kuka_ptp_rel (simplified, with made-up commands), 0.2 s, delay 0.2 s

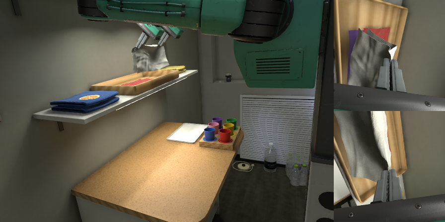R joints 103 53 -88 121 -118 78 -22, 624 -219 596, 70 3 -71, 71 3 70, 2. L joints 102 15 -87 105 58 -95 1, 618 -29 597, 70 4 -71, 71 3 70, 2. Torso joints 833. Base. Camera -31 801 601, 52 -80 -30, -85 -52 -10

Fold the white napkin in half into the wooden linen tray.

R: PTP_REL {A1 -0.85, A2 -1.94, A3 -0.13, A4 -4.99, A5 -0.19, A6 -1.92, A7 -2.53}
R: GRIP(4.6)
L: PTP_REL {A1 -1.18, A2 -0.89, A3 0.37, A4 -4.93, A5 -1.21, A6 2.07, A7 -3.54}
L: GRIP(0.0)
